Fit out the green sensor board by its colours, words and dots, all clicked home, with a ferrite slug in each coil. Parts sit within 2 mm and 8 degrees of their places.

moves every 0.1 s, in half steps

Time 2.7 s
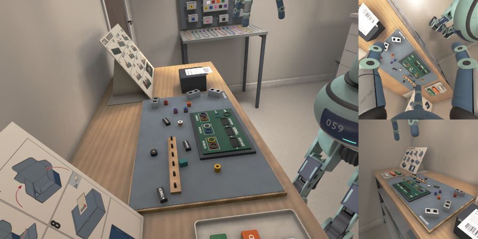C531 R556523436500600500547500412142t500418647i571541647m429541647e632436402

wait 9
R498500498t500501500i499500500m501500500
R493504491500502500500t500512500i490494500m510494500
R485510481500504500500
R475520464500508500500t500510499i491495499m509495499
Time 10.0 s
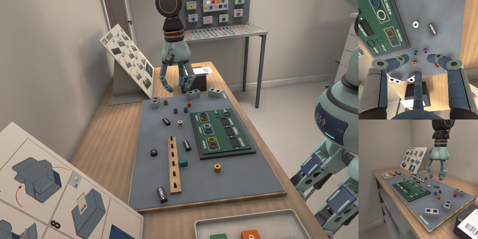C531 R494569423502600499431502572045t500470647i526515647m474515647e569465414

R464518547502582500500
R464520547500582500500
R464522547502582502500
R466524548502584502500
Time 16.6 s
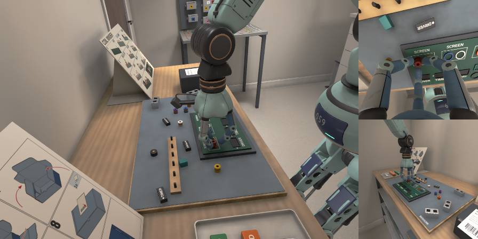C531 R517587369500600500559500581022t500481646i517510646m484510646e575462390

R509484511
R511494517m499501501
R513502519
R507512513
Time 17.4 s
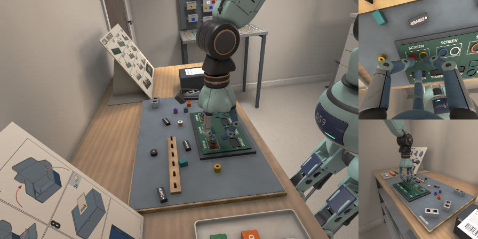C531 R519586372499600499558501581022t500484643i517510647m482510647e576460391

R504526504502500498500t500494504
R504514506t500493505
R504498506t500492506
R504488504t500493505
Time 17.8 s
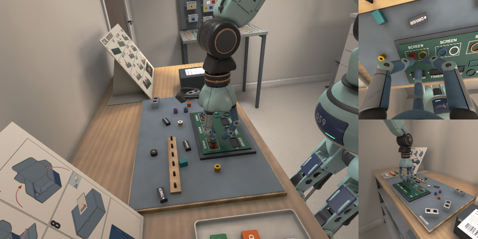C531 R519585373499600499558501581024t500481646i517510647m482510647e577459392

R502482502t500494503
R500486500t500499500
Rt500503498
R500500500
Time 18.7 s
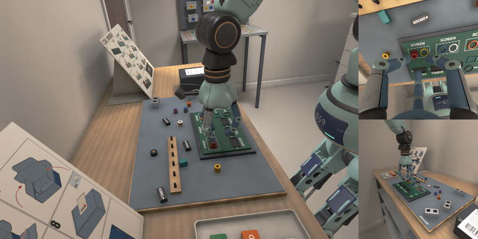C531 R519582371500600500558500581037t500473647i523513647m477513647e578459391

R491498429
R490502419
R490506421
R492510443
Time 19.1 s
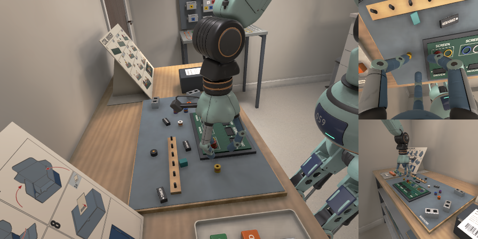C531 R517582354500600501558499581045t500470646i526515647m474515647e576463383

R496514468
R499510488
hold
hold
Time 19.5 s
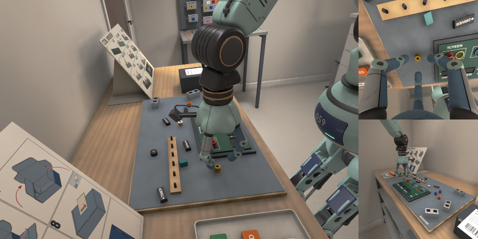C531 R516584349500600500558500581045t500470646i526515647m473515647e575465381

R500516500t500505500i495497500m506497500
R498534498t500511500i489494500m511494500
R498538498t500511500m511494500
R500532500t500512500i489494499m511493499
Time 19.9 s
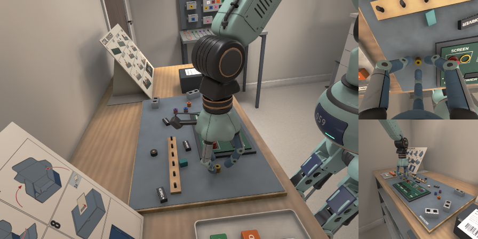C531 R516589349500600500558500581027t500479646i518511647m482511647e572468379

R502520500t500502500i498499499m503498499
R502510500t500505498i493496497m507496497
R500504500t500505500i496498500m504498500
Rt500504501i498498501m503498501
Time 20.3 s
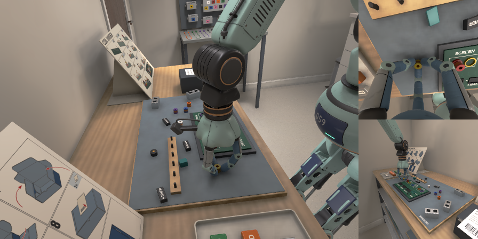C531 R516592349500600500558500581014t500484646i513507645m488507645e571469379

Rt500499500i500499500m501499500
Rt500503497i494496496m507496495
R500498500t500508494i488493492m512493491
R500486500t500510495i487494492m512493492
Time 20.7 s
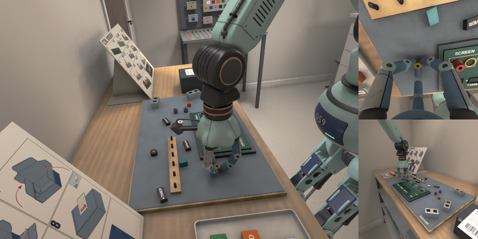C531 R516592349500600500558500581010t500485645i512506645m490506645e571469379

R500470504m510494494
R500456520500502500500
R499448542500506498500i489495494
R497462566500512498500
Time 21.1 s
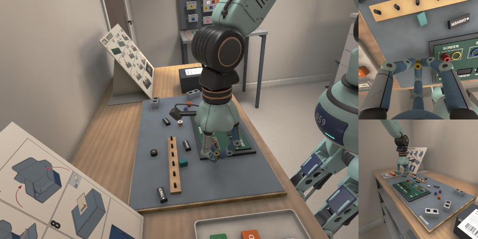C531 R516583354500600500560500580009t500486645i511506645m490506645e575464383

R497482584500514500500
R497496588500516500500
R500506578500516500500
R500518552502512500500
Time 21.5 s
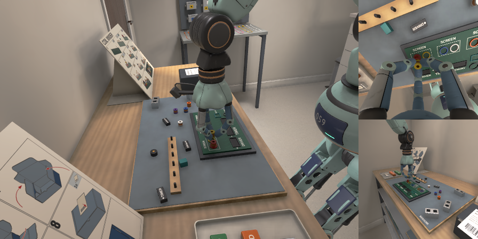C531 R516582372500600499569500572009t500486645i511506645m490506645e576460392

R498522526502508500500
R499516510
hold
hold
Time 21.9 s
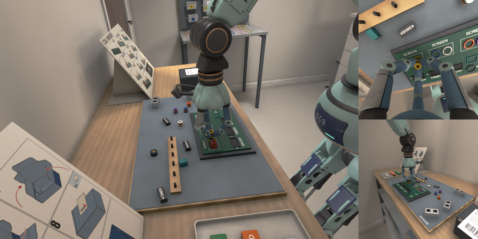C531 R516585375500600500572500570009t500486645i511506645m490506645e575461393

hold
R500508500
R502518500
R502518502
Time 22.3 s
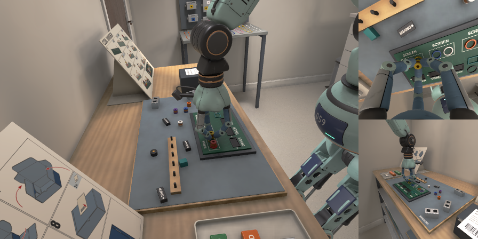C531 R516586375500600500572500570009t500486645i511506645m490506645e574462392

R500512500
R500506500
hold
hold
Rt500504498i494497497m505497497
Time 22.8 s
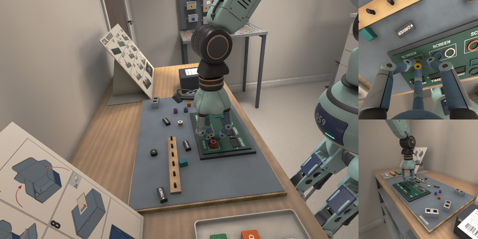C531 R516588375500600500572500570009t500486645i511506645m490506645e573462392

Rt500501500i499500500m501500500
Rt500498500i502501500m498501500
Rt500496500i504502500m497502500
hold
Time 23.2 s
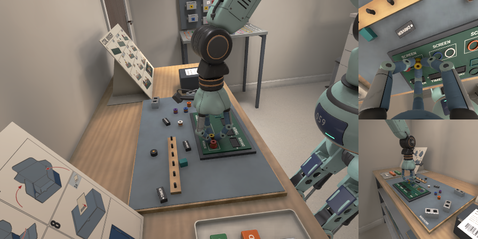C531 R516588375500600500572500570014t500484646i513507645m488507645e573462392

Rm498501500
Rt500498501i503502501m496502501
Rt500498501m496502501
R500494500t500498501i503502501m496502501
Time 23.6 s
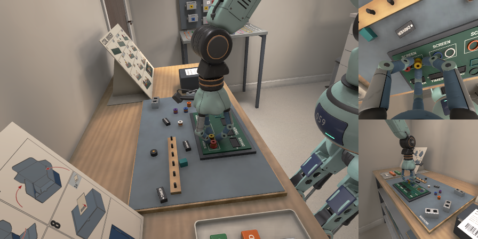C531 R516588375500600500572500570021t500481646i516509646m485509646e573462392

R500482500t500498500
R502476502
R506480506t500499500
R511488513
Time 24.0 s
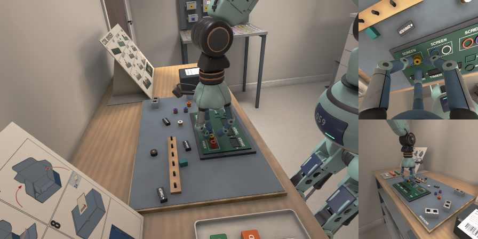C531 R517584376500600500572500570026t500479646i518510646m482510646e576460393

R517498517
R515506513
R506516506
R500522502
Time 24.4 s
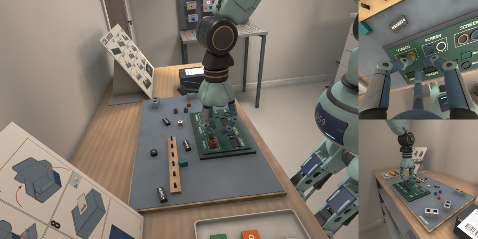C531 R519585378500600500571500570025t500479646i518510646m482510646e577459394

R500526500
R500528502t500498502
R502528504t500496503
R504520506t500494504
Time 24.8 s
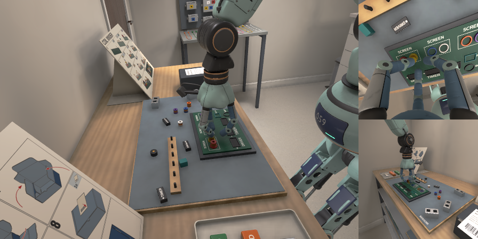C531 R519586378498600499571502570023t500483643i518510646m482510646e576459394

R506506506t500493505
R506494506t500493505
R502484504t500494504
R500482502
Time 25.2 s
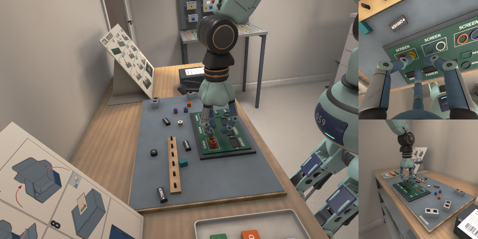C531 R520584379500600500572501570028t500476648i518510646m482510646e578458395

Rt500501499
Rt500503498
Rt500503498
hold
